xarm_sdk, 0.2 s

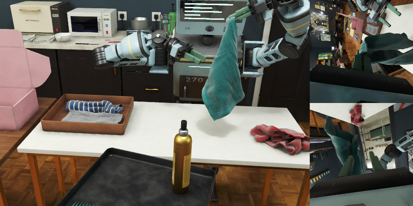R 429 -40 1091, 42 86 -30, -90 44 -1, 44. L 549 59 1286, 1 -88 -47, 0 47 -88, 3. Base. Camera 1700 -99 1477, -90 -10 -43, -11 99 1
right.set_servo_cartesian([428.8, -40.3, 1090.7, -178.8, 72.6, -114.7])
right.set_gripper_position(344)
left.set_servo_cartesian([549.1, 58.8, 1286.3, -118.3, 0.4, -179.5])
left.set_gripper_position(25)
base.move(0.0, 0.0, 0.0)

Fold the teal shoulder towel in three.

right.set_servo_cartesian([437.5, -30.6, 1093.4, -178.8, 72.6, -114.7])
right.set_gripper_position(321)
left.set_servo_cartesian([549.0, 58.9, 1286.3, -118.3, 0.4, -179.5])
left.set_gripper_position(27)
base.move(0.0, -0.1, 0.0)
